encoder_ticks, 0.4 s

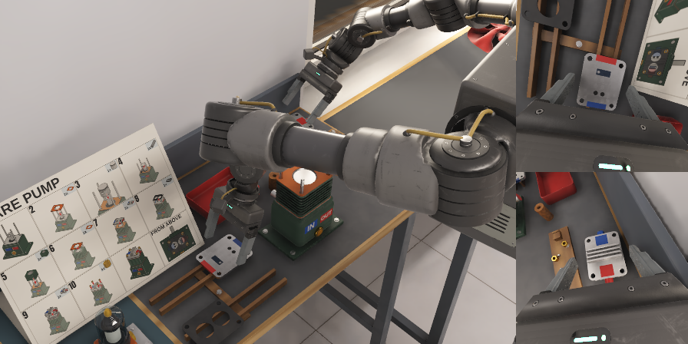R joints 68 30 -106 45 -24 39 -130, 671 -253 67, 22 68 -70, 95 -31 0, 94. L joints 80 10 -122 77 -75 -13 64, 528 227 52, 6 37 -93, 99 -15 0, 94. Torso joints 850. Camera -101 934 1128, 45 -59 -67, -79 -61 0
2825,2391,836,2556,1774,2493,568,94,2957,2157,658,2926,1200,1901,2772,94,850

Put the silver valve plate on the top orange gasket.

2825,2391,836,2556,1773,2492,568,94,2948,2156,653,2912,1212,1896,2757,94,850
